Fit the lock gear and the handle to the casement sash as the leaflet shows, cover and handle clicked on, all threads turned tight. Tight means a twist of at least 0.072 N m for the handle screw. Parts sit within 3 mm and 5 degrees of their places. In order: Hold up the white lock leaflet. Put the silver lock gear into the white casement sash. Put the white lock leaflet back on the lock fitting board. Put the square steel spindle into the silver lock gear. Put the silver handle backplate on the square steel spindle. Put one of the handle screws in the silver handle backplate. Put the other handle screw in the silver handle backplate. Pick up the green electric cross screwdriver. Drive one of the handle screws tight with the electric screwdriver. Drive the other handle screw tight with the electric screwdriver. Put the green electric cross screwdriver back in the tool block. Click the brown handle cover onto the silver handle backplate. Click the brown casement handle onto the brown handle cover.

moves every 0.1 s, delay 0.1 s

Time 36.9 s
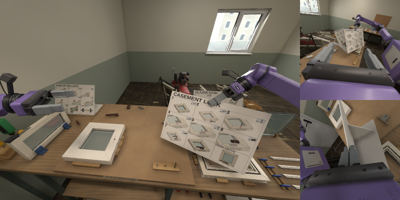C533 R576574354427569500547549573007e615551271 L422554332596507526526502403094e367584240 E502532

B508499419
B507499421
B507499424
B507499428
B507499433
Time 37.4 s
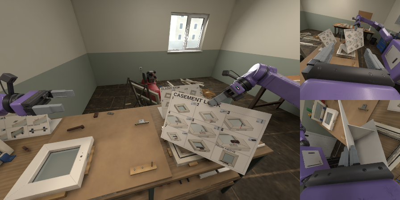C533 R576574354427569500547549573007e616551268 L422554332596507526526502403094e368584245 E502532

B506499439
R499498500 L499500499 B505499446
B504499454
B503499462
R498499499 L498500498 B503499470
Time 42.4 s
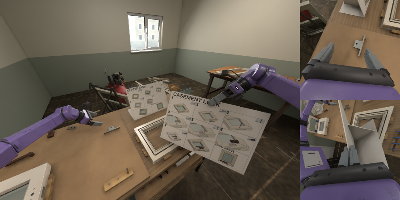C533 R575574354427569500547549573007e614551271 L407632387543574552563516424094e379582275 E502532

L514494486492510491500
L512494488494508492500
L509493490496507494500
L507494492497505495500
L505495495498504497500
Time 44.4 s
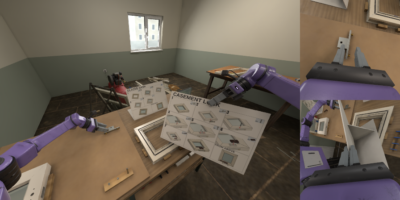C533 R575574354427569500547549573007e614551271 L417652383559572536553500415033e385591282 E502532

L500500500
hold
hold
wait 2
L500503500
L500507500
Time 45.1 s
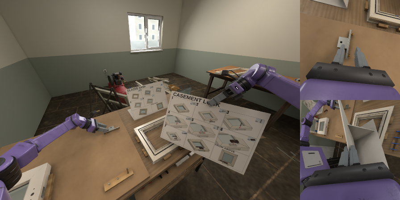C533 R575574354427569500547549573007e614552272 L417652383559572537553500415033e385591282 E502532

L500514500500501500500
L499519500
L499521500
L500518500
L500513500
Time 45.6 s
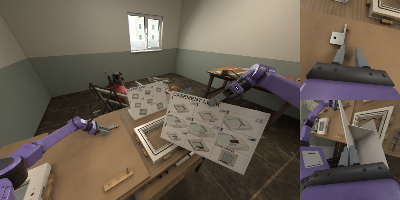C533 R575574354427569500547549573007e614552271 L417660383560572536552500414033e388595284 E502532

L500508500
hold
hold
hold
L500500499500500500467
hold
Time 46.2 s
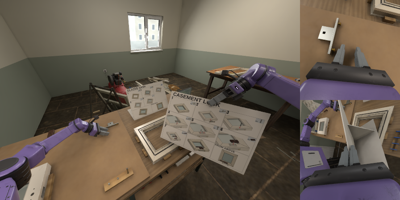C533 R575574354427569500547549573007e614552271 L417662384559572536552500414033e388596284 E502532

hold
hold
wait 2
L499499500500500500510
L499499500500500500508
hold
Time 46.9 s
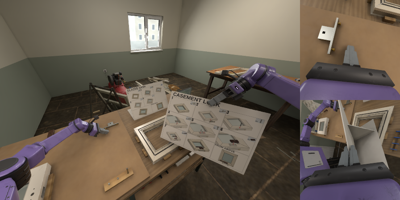C533 R575574354427569500547549573007e614552271 L417662383559572536552500414000e388596284 E502532

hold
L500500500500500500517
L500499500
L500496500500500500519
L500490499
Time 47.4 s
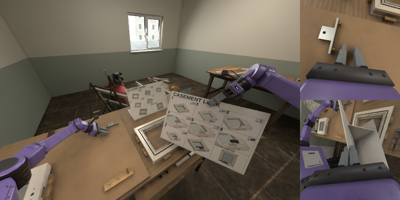C533 R575574354427569500547549573007e614552271 L417662384559572536552500414023e388596284 E502532

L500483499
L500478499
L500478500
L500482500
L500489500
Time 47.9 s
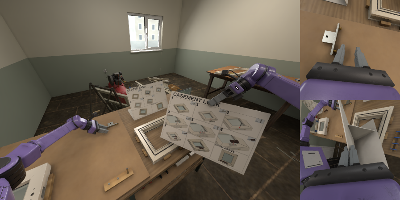C533 R575574354427569500547549573007e614552272 L417654384559572536552500415033e386592283 E502532

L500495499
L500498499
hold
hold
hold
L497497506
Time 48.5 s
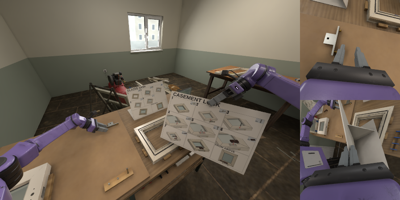C533 R575574354427569500547549573007e614552272 L417652383559572536552500414033e386591282 E502532

L494495513
L490493523501501500500
L487493528
L489498526500501500500
L492503518
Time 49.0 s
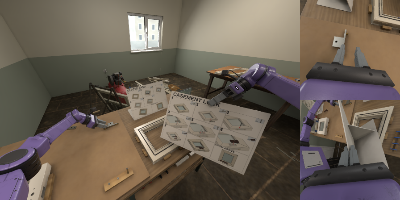C533 R575574354427569500547549573007e614551271 L413649392560572536551500414033e394592290 E502532

L497507509
L499507502
hold
L499503499501500500500
hold
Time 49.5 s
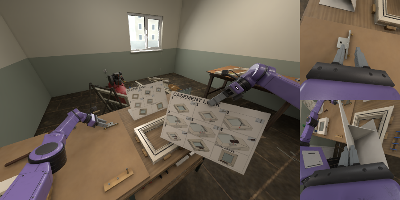C533 R575574354427569500547549573007e614552272 L412652395560572535551500414033e409596299 E502532

hold
hold
hold
hold
hold
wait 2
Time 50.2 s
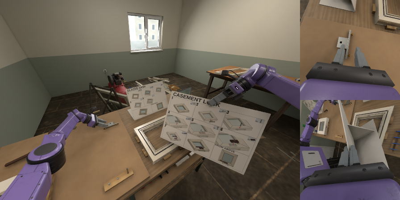C533 R575574354427569500547549573007e614552271 L412652395560571536551500414033e408596299 E502532

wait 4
B500500495
B500500481
R501499499 L501499500 B500500462
L504499500 B500500450
R505500498 Le506501503 B500500449
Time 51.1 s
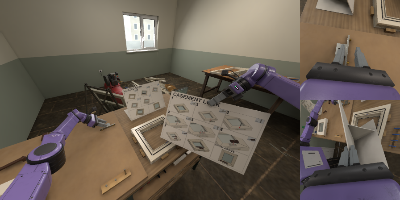C533 R575574354428569500547549573007e616551269 L412652395561571536551500414033e411596300 E502532

B500500459
B500500476
R495498500 L495501499
L494501499e493500498
hold
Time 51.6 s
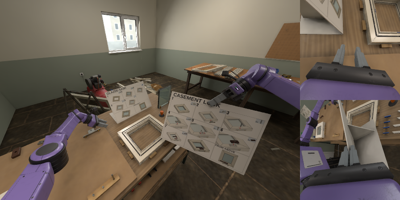C533 R575574354427569500547549573007e614552272 L412653395560572536551501414033e409597299 E502532

hold
hold
hold
hold
hold
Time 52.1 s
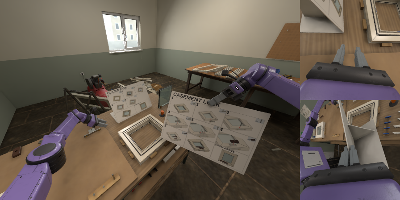C533 R575574354427569500547549573007e614552272 L412652395560572536551501414033e408596299 E502532

L495500498500499500500
L490498494500498500500
L480495488500497500500
L470493481500495500500
L460492476500493500500
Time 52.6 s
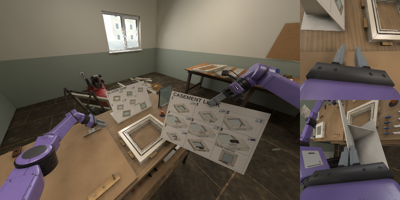C533 R575574354427569500547549573007e614552271 L408652393559572537552500415033e401595294 E502532

L454491472500492500500
L453493472500493500500
L456497473500493499500
L464504478499494499500
L473509484499496500500
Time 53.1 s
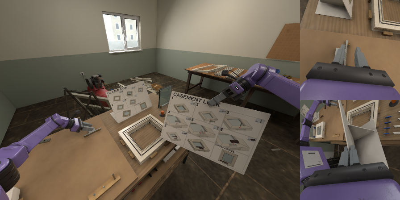C533 R575574354427569500547549573007e614552272 L389649382555572544562501421033e383592279 E502532

L485511491499498500500
L493509496500499500500
L499506499
hold
hold
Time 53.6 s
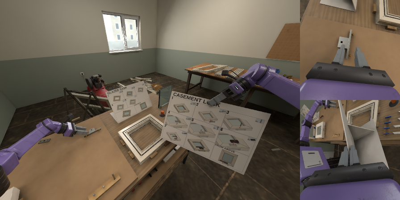C533 R575574354427569500547549573007e614552271 L381653377553572545565500424033e381593276 E502532

hold
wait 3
L500503500
L500507499
L500513499
L500518499
